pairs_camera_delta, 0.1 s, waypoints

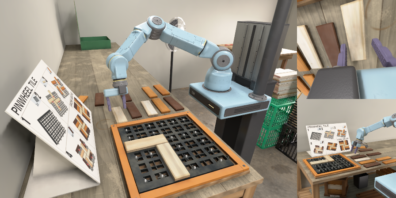R -115 33 854, 13 99 9, -94 15 -31, 56. Base. Camera 1304, 0 -90 -44

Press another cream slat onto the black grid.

position x=+5 y=+24 z=-5 rotation rx=+1.1 ry=-0.4 rz=+0.7 | base forward=+0 left=-1 turn_left=+0.0
